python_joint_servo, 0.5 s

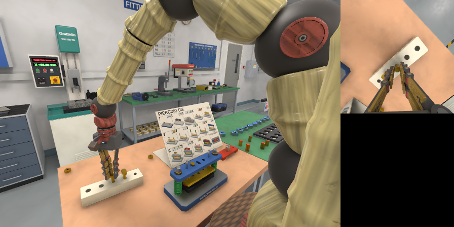R joints -30 16 34 89 0 41 67, 523 285 82, 0 0 -100, 60 80 0, 16. Torso joints 238. Base. Camera -44 337 496, 83 -47 -29, -49 -87 1
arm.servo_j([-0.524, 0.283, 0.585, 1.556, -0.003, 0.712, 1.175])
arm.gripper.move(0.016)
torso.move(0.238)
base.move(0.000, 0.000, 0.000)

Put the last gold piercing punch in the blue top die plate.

arm.servo_j([-0.524, 0.260, 0.569, 1.561, -0.003, 0.746, 1.175])
arm.gripper.move(0.000)
